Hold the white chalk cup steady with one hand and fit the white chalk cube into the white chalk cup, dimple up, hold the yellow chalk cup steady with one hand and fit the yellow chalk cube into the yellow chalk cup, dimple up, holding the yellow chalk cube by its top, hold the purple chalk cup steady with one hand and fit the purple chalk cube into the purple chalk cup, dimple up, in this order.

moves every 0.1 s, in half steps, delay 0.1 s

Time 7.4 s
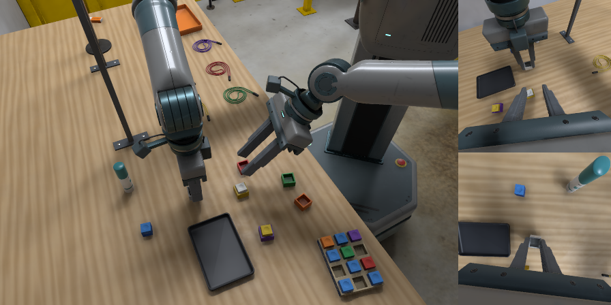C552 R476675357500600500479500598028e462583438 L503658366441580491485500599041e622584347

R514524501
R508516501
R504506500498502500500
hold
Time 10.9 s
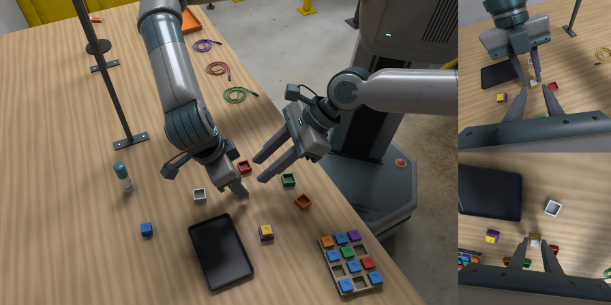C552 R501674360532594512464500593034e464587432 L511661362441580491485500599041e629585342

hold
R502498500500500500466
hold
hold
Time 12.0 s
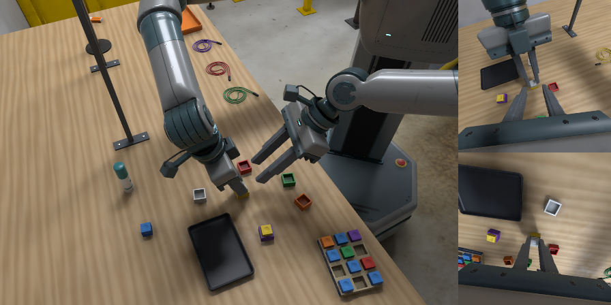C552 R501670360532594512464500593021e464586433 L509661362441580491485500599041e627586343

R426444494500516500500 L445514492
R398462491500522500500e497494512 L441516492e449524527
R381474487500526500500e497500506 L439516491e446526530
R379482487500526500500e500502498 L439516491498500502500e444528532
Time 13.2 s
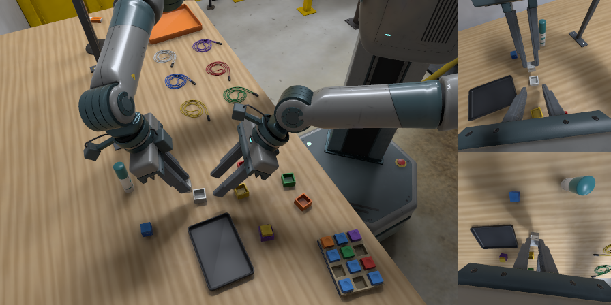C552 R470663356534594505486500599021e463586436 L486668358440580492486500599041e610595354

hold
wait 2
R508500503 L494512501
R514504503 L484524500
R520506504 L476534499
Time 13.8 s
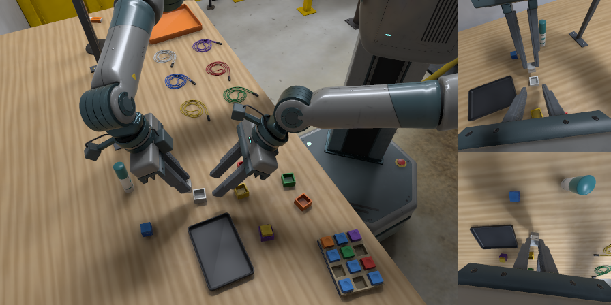C552 R470663356534594505486500599021e462586436 L486669358440580492486500599041e608597355

R522508504 L476534497
R522508504 L478530498
R522508504 L482526498
R522508504 L486518499
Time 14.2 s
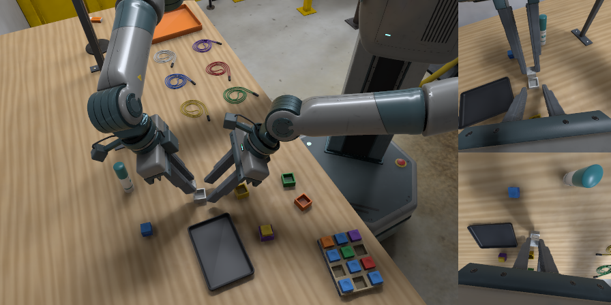C552 R473665357534594505486500599021e462586437 L482675358440580492486500599041e605602358

R521508506502500500500 L490514501
hold
R510502503 L498502500
hold
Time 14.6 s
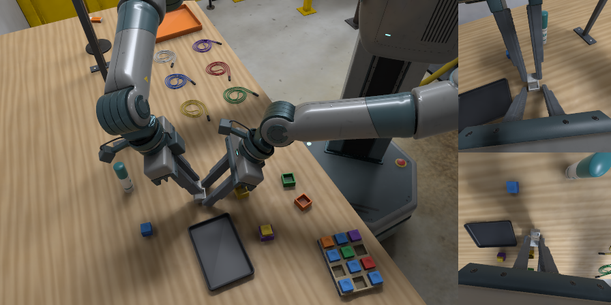C552 R476666357534594505486500599021e462587437 L480677358440580492486500599041e603604359

hold
hold
L504498502500498500460
hold
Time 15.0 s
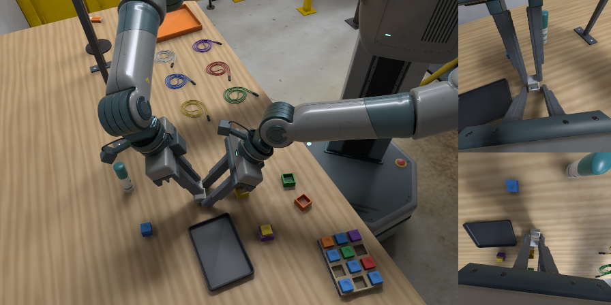C552 R476667357534594505486499599021e462587437 L479677357440580492486500599040e603604359

hold
hold
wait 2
R504500502
R504504502
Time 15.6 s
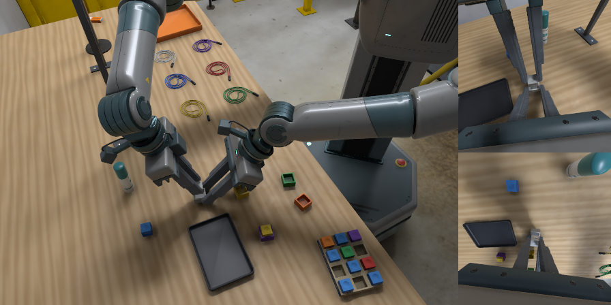C552 R476667357534594505486499599021e462587437 L480677358440580491485500599028e603604359

R504508502
R502510500
R502512500
R502510500
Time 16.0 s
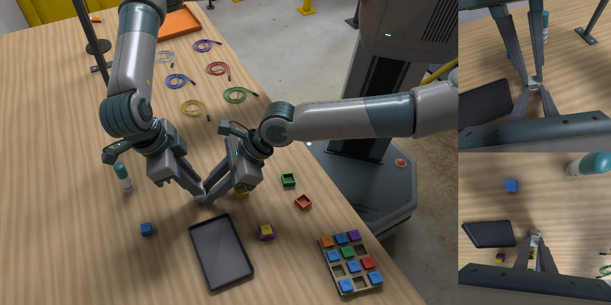C552 R476668357534594506486499599021e462588437 L480677358440580491485500599028e603604359

R502510500
R502510502
R504512502
R504512502
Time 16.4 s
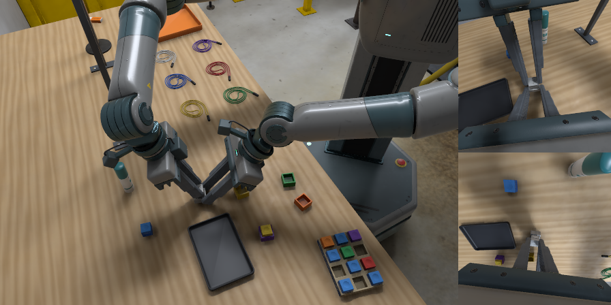C552 R476670357534594505486500599021e462589437 L480677358440580491485500599028e603604359

R504512502
R502512500
R502510500
hold
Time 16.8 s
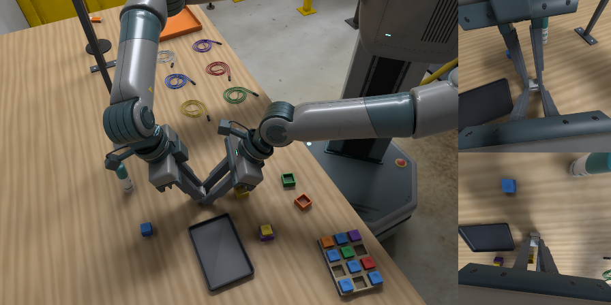C552 R476673357534594506486499599021e462590436 L480677358440580491485500599028e603604359

hold
hold
R502498502500500500510
R502498502500500500508
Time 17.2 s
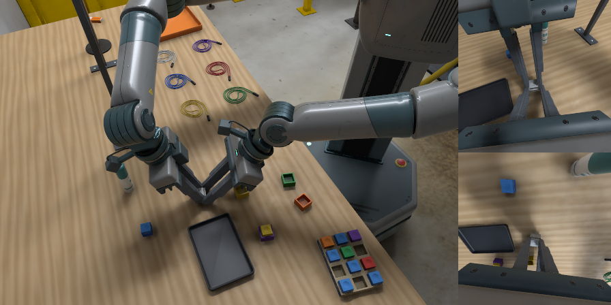C552 R476674357534594505486499599029e462590436 L480677358440580491485500599028e603604359

L502498500500500500516
R500484500
R496462500
R503432492 L508490503
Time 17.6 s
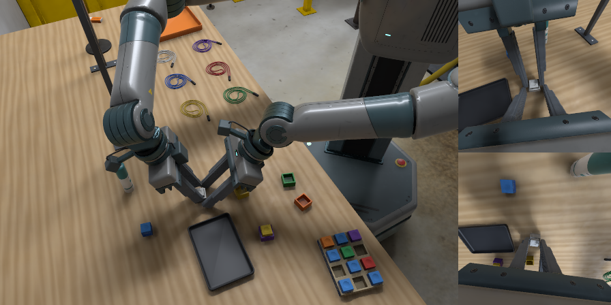C552 R476672357534594505486499599029e462590436 L479678357440580491485500599044e603604359

R518408486e510462485 L516480504
R541396472e517454476 L522472504
R562392462500500502503e522450464 L526468505
R584410451e529454451 L532464505
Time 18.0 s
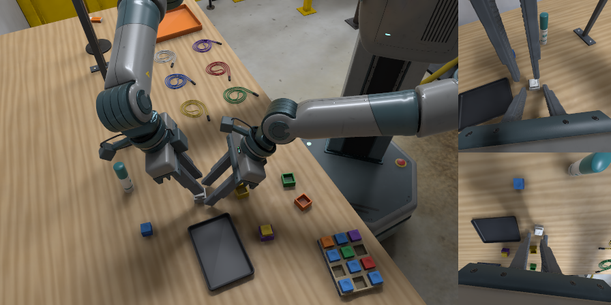C552 R480657353534594505486500599031e464583434 L482674358440580491485500599044e605601357

R601432440500498502500 L539458508
R610466433 L559462510500494500500
R616496430498498500500 L585472515500484500497
R610532433 L605486517500478500500
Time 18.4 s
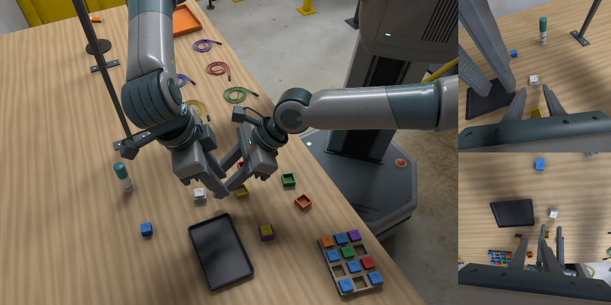C552 R496650343533594505485500599032e469578425 L490669359440579489482500598044e612594352

R599564442e538526426 L613492520500474500500
R579580454 L603496519500476498500
R560578466 L583498517500480498500
R541560476 L559500512500486498500
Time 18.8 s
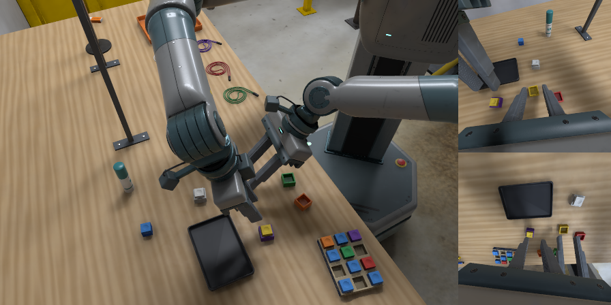C552 R510661335533594505485500599032e475582415 L506668362442579481469500595041e621589346

R528534485 L537500508
R519514490 L523500507
hold
R506500499 L508498503500498500500
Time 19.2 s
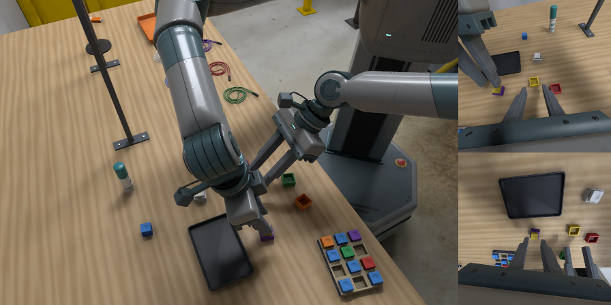C552 R513665333534594505485500599032e476584412 L510668363443580479466500594041e623589345

hold
hold
hold
R502500502 L500500500
R502512502500498502500 L490516497e487508507
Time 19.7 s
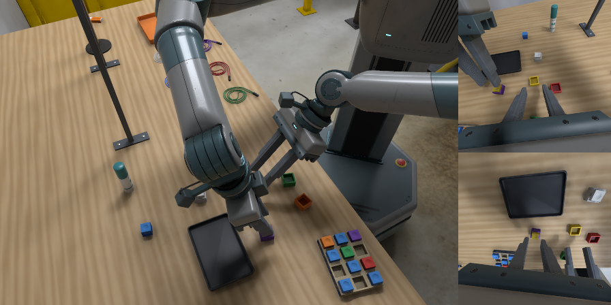C552 R513666332534594505485500599032e476584412 L510668363443580479465500594041e623589345

R502526502 L479532494500498498500e477524512
R502536502 L473542491e470532515
R502538500 L471540491e474534513
R502530500 L477532493
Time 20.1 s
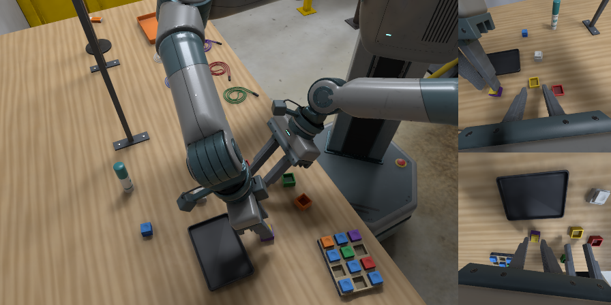C552 R513671332533594505484500599032e476587411 L506674361444580479465500594041e619592347

R504522502 L487522495
R504510502500500500500 L492512497
L498504500
hold
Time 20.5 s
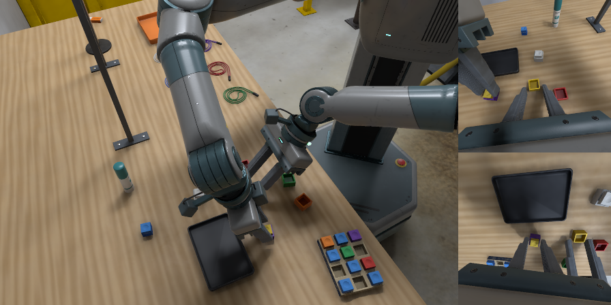C552 R513674333533594505484500599032e476588410 L504677360444580478465501593041e617595348

R502498500
hold
R502498500500500500468 L502498500502500502460
hold
hold
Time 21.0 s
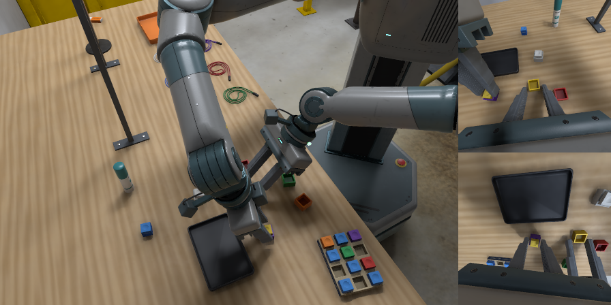C552 R513674332533594505484500599021e476588410 L504677361444580479465500593028e618595348

L502496502500500500500
hold
hold
hold
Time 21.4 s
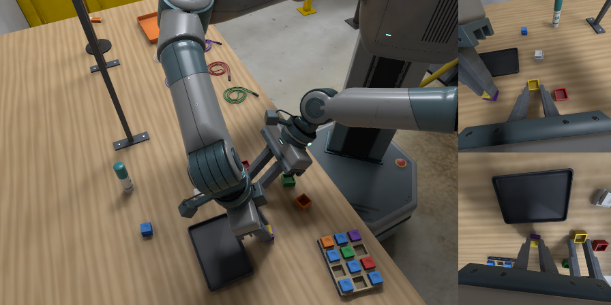C552 R513674332533594505484500599021e477588410 L504677361444580479465500593028e618595348

hold
R502480502
R502462504
R496444518500496500500
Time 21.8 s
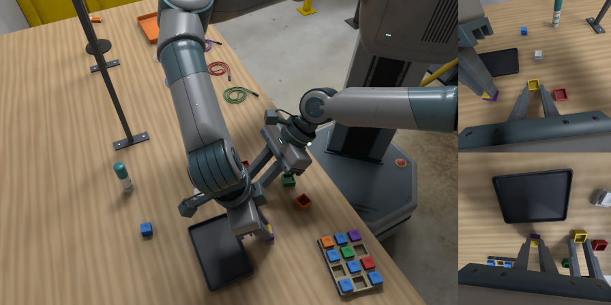C552 R513672332533594505484500599021e476587411 L504677360444580479464500593028e618595348

R486438539500492500500
R470454569500486500500e471474549
R458472594500480500500
R452490612502478500500
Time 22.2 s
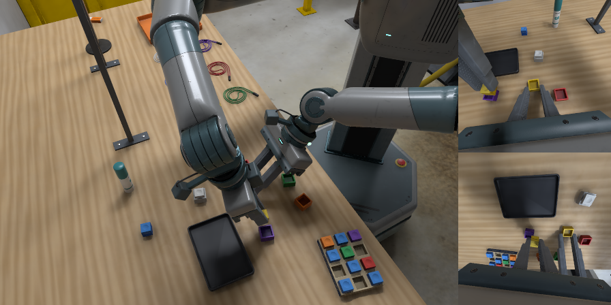C552 R509664341533594507478501598021e472583419 L504677361444580479465500594028e618595348

R452496614502476500500
R457504598502480500500
R468510575502484500500 L504498500
R481514546
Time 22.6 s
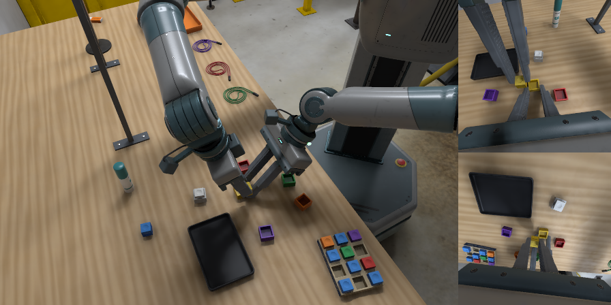C552 R502665357532594511467501594021e465584432 L504677361444580479464500593028e618595348

R491514523502494500500
R499510510
hold
hold
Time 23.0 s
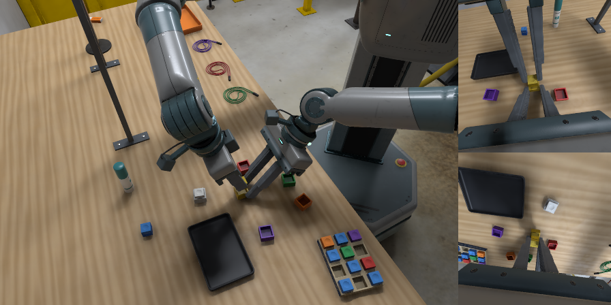C552 R500667359532594512465500593021e464585433 L504677360444580479464500593028e618595348

hold
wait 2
R502500500
R502504500
R502508500
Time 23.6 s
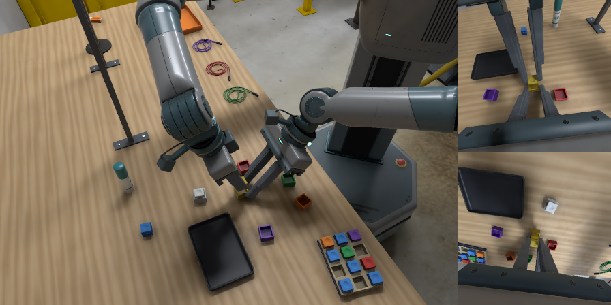C552 R500667359532594512465500594021e464585433 L504677361444580479465500593028e618595348

R502510500
R504512500
R504512500
R504512500
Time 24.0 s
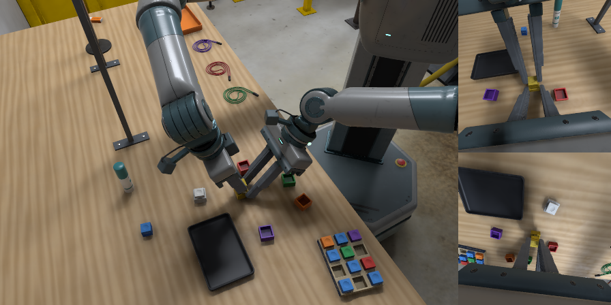C552 R500669359532594512465500593021e464586433 L504677361444580479464500593028e618595348

R502510502
R502510502
R502512502
R502512500
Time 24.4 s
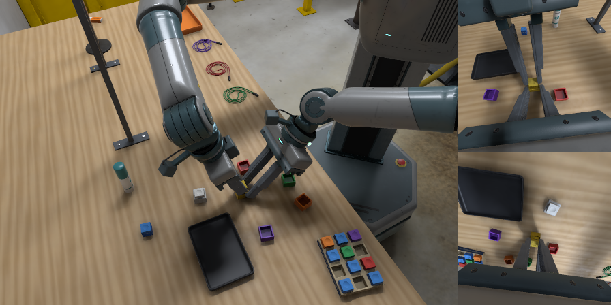C552 R500672359532594512465500593021e464587432 L504677361444580479464500593028e618595348

R502512500
R502508500
R502506502
hold
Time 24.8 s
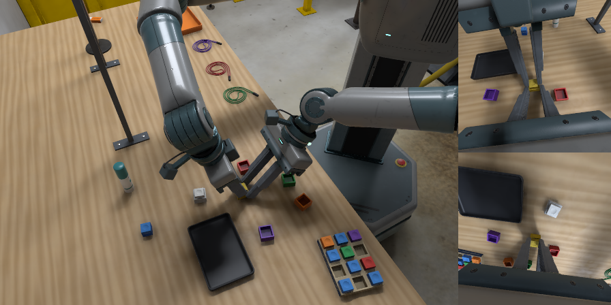C552 R500674359532594512465500594021e464588432 L504677360444580479464500593028e618595348

hold
hold
hold
R502498502500500500510
R502498502500500500508
